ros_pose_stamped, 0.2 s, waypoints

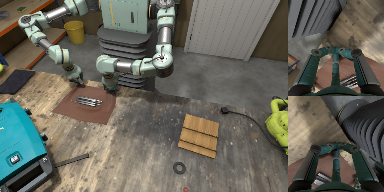R 368 -215 14, -26 2 -97, -44 89 13, 0, tips 0 -6 144, 5 3 144, -9 6 144. L 363 5 14, -25 -4 -97, 34 93 -13, 0, tips 0 6 144, 5 -3 143, -8 -6 144. Base. Camera 1035 388 787, -64 -18 -74, -28 96 1
right_pose: {position: {x: 0.3682, y: -0.2146, z: 0.0144}, orientation: {x: 0.233, y: -0.963, z: -0.038, w: 0.125}}
right_gripper: {position: 0.0000}
right_thumb: {thumb_x: 0.0000, thumb_y: -0.0064, thumb_z: 0.1443}
right_index: {index_x: 0.0054, index_y: 0.0028, index_z: 0.1436}
right_middle: {middle_x: -0.0087, middle_y: 0.0063, middle_z: 0.1443}
left_pose: {position: {x: 0.3628, y: 0.0053, z: 0.0140}, orientation: {x: -0.179, y: -0.975, z: 0.043, w: 0.122}}
left_gripper: {position: 0.0000}
left_thumb: {thumb_x: 0.0000, thumb_y: 0.0063, thumb_z: 0.1437}
left_index: {index_x: 0.0055, index_y: -0.0029, index_z: 0.1428}
left_middle: {middle_x: -0.0084, middle_y: -0.0060, middle_z: 0.1435}
base: {forward: 0.0000, left: 0.0000, turn_left: 0.000}

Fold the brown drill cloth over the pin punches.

right_pose: {position: {x: 0.3709, y: -0.2107, z: 0.0140}, orientation: {x: 0.236, y: -0.963, z: -0.036, w: 0.126}}
right_thumb: {thumb_x: 0.0000, thumb_y: 0.0014, thumb_z: 0.1404}
right_index: {index_x: -0.0044, index_y: -0.0030, index_z: 0.1378}
right_middle: {middle_x: 0.0012, middle_y: -0.0007, middle_z: 0.1383}
left_pose: {position: {x: 0.3647, y: 0.0017, z: 0.0138}, orientation: {x: -0.183, y: -0.975, z: 0.042, w: 0.121}}
left_thumb: {thumb_x: 0.0000, thumb_y: 0.0033, thumb_z: 0.1427}
left_index: {index_x: 0.0015, index_y: -0.0009, index_z: 0.1408}
left_middle: {middle_x: -0.0034, middle_y: -0.0020, middle_z: 0.1415}
base: {forward: 0.0001, left: 0.0000, turn_left: 0.000}
